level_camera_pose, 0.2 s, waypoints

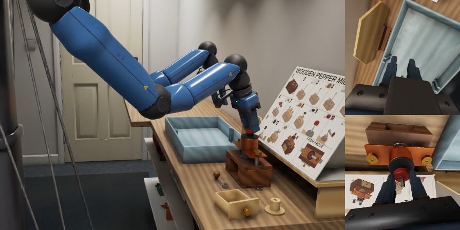R 274 322 1207, 33 93 16, -43 0 90, 33. L 207 302 1495, 30 96 -2, -88 26 -39, 25. Base. Camera 505, 1 23 97, 100 -2 0
R568580552533593516457500590033 L552576624530596498412526461025 B500500500

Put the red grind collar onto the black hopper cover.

R568581552533593516457500590044
